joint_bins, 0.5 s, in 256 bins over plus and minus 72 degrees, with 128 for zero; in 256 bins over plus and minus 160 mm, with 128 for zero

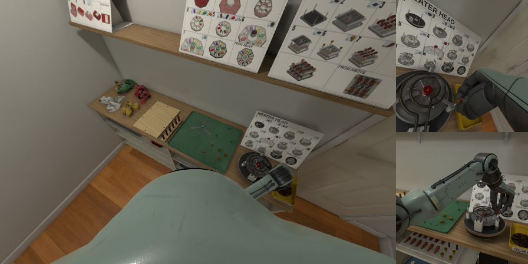R joints 68 3 111 -1 -77 1, 285 -468 1023, 0 0 -100, 36 -93 0, 5, tips 19 44 148, 31 68 150, 8 68 149, -13 52 68. Torso joints 839. Base. Camera 101 -7 1807, 56 -5 -83, -10 -100 0

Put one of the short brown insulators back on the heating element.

128 128 126 128 130 128 0 128 128 128 128 128 128 128 128 128 128 128 128 128 128 128 128
